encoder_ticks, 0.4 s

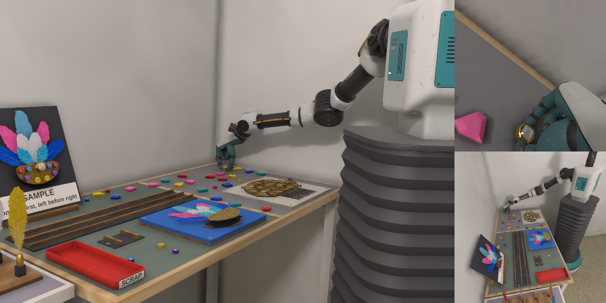R joints 15 50 53 39 -44 17, 406 -708 19, 0 0 -100, 77 -64 0, 9, tips 15 30 124, 16 64 125, 6 44 70, -10 40 62, -21 40 56. Torso joints 388. Base. Camera 519 1017 391, -7 -98 -18, -100 6 4
2214,2619,2653,2490,1553,2241,9,15,30,124,16,64,125,6,44,70,-10,40,62,-21,40,56,388,0,0,2048

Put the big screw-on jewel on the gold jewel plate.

2206,2626,2667,2492,1546,2251,0,16,43,121,17,53,122,6,44,65,-10,41,57,-21,40,52,388,0,0,2048
